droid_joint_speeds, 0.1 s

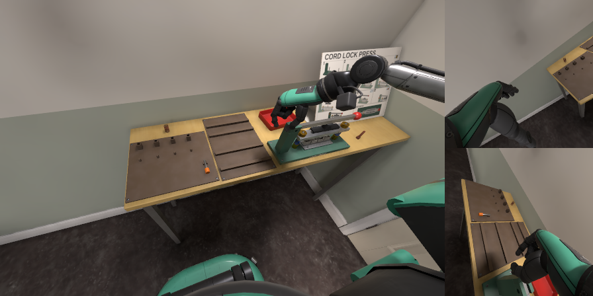R joints 74 97 -67 121 105 -51 -22, 430 -324 155, 1 1 -100, 75 66 2, 7, tips 16 30 123, 16 62 124, 6 44 73, -10 40 65, -22 39 59. L joints 94 101 -41 129 101 -92 32, 351 349 370, 0 0 -100, -100 0 0, 96, tips 15 12 123, 21 -106 124, 4 -106 125, -13 -107 122, -28 -104 102. Torso joints 221. Base. Head -18 42. Camera 144 -26 480, 60 -23 -77, -31 -95 5

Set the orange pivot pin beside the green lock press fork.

[-0.12, -0.52, -0.01, 0.05, -0.14, -0.06, -0.25, 0.92, 0.000, 0.000, 0.000, 0.000, 0.000, 0.000, 0.000, 0.000, 0.000, 0.000, 0.000, 0.000, 0.000, 0.000, 0.000, 0.00, 0.00, 0.00, 0.00, 0.00, 0.00, 0.00, 0.00, 0.000, 0.000, 0.000, 0.000, 0.000, 0.000, 0.000, 0.000, 0.000, 0.000, 0.000, 0.000, 0.000, 0.000, 0.000, 0.000, 0.000, 0.000, 0.00, 0.00, 0.00]
